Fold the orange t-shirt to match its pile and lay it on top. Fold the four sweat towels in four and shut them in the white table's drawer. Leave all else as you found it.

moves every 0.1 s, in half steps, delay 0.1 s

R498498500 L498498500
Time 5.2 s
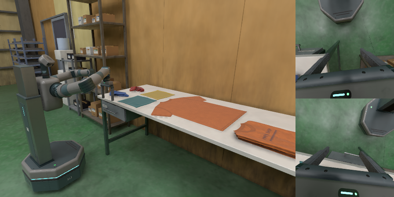C517 R405624641500600500423500564128e387571559 L337643746500600500423500563128e268587793

R498496500 L498496500
R498490500e502490502 L498490500e502494498
R496480499e502482502 L498480500e502484500
R496468499e502470502 L498470500e502472500
R496460499e502462502 L498460500e502464500
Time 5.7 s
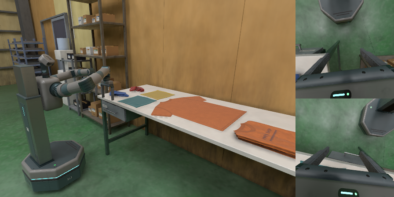C517 R405622641500600500423500564128e387570559 L337641746500600500423500563128e268586793

R498450500e502452502 L498452500e502454500
R498442500e500444502 L498442500e502446500
R498432500e498436502 L496434499e500440498
R496438499e498440502 L496438499e502446498
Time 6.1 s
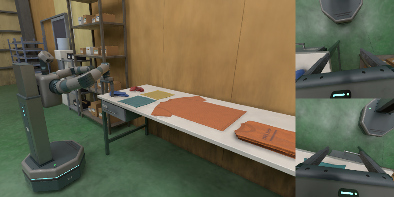C517 R405614641500600500423500564128e387562559 L338633746500600500423500563128e268578793

R496442499e500444502 L498442500e502450498
R496448499e502448502 L498446500e502452498
R498446498e502448502 L498446500e502450498
R498448498e502450502 L496448499e500450500
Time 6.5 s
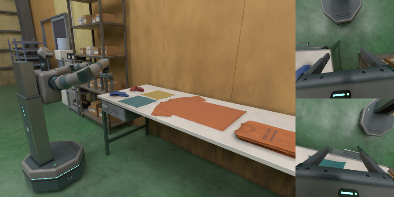C517 R405604641500600500423500564128e387552559 L338623745500600500423500563128e268569793

R498446500e502448502 L496448499e500450500
R496448499e502448502 L498448500e502452500
R496444499e502444502 L498446500e502450498
R496442499e500444502 L498444500e502448498
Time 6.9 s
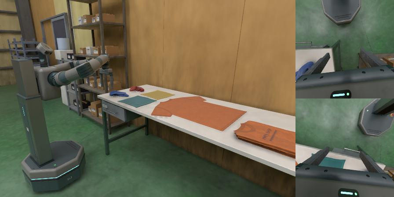C517 R405596641500600500423500564128e387544559 L337614745500600500423500563128e268560793

R498450500e502452502 L498452500e502454500
R498450500e502450502 L498450500e502452500
R498450500e502450500 L498450500e502452500
R496444499e502444502 L498444500e502448500
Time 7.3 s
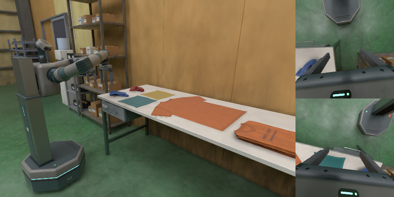C517 R405587641500600500423500564128e387535559 L338606745500600500423500563128e268551793

R496442499e502444502 L496442499e500446500
R496444499e502444502 L496444499e500448500
R496444499e500444502 L496444501e500448500
R496448499e500448502 L498448502e502452500
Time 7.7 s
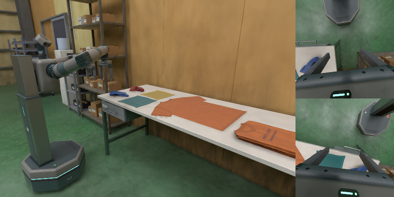C517 R405577641500600500423500564128e387524559 L337595745500600500423500563128e268540793

R496450499e502450502 L498450500e502454498
R498450498e502450502 L498450500e502452498
R498448498e502450502 L496448499e502452498
R496448499e502450502 L496448499e502452500
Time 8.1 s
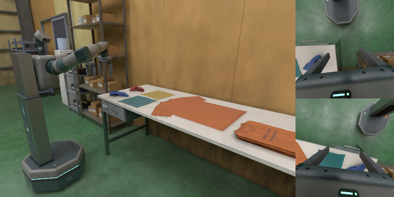C517 R405569641500600500423500564128e387517559 L338588746500600500423500563128e268534793

R496446499e502448502 L496448499e502452500
R496446499e502446502 L496446499e502448498
R496448499e502448502 L498448500e502450498
R496450499e502450502 L498450500e502452498
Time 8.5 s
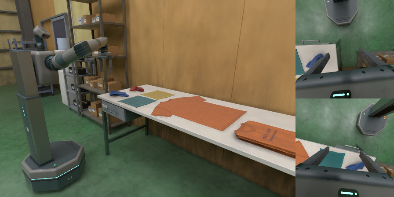C517 R405560641500600500423500564128e387509559 L337579746500600500423500563128e268525793

R496450499e502450502 L498450500e502454498
R498452500e502452502 L496452499e502456500
R498458500e504456501 L496458499e502460500
R496468499e504466501 L496468499e502468500
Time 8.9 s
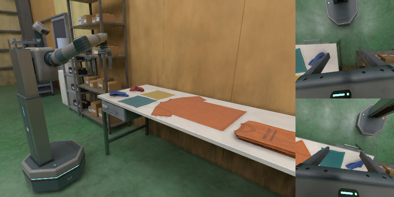C517 R405552641500600500423500564128e387499559 L337570745500600500423500563128e268515793

R496478499 L498480500e502480500
Le500488500
hold
hold
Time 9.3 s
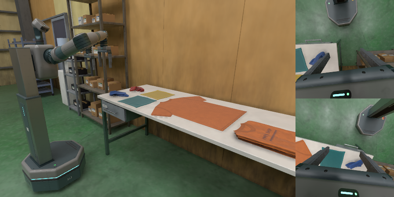C517 R405549641500600500423500564128e388496559 L338568745500600500423500563128e268512793

hold
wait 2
B501497500
B501494500
B502490499
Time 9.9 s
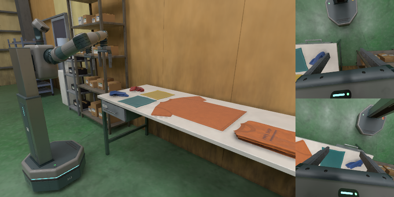C517 R405549641500600500423500564128e389496558 L338568745500600500423500563128e269512792

B503487499
B504483499
B505479499
B505475498
